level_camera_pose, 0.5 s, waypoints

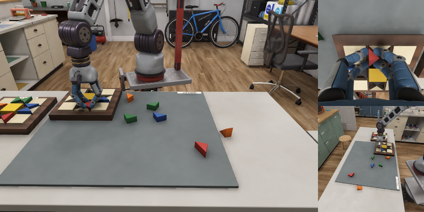R -265 386 691, 0 100 0, -100 0 -1, 10, tips 19 -12 146, 18 13 146, -18 12 147, -18 -13 146. Camera 443, 0 50 86, 100 0 0
R434597423500600500400500499010t500500500i500500500m500500500r500500500

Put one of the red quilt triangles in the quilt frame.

R434596423500600500400500499020t500495500i500506500m500505500r500496500
